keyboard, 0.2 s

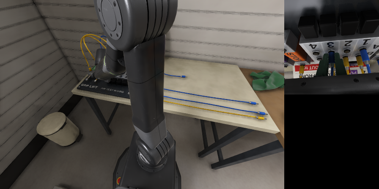R -141 427 591, 15 77 62, -97 0 23, 13. Base. Head 13 48. Camera 506, 0 74 67, 100 0 0

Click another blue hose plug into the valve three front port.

> s1 k1 z13
